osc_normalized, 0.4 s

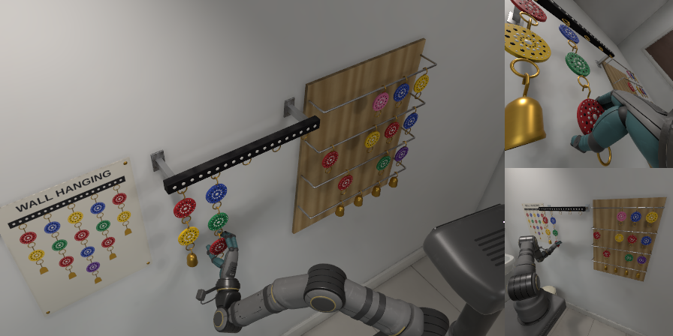R 582 253 1050, 100 -1 -2, 0 -77 64, 37, tips 13 12 104, 18 62 105, 3 61 105. Base. Camera -203 653 2167, 60 -40 -69, -55 -84 1

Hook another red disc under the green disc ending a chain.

[-0.004, 0.001, -0.010, 0.000, 0.000, 0.000, 0.07, -0.004, -0.027, 0.000, -0.004, 0.027, 0.002, 0.000, 0.007, 0.000, 0.000, 0.000, 0.000]
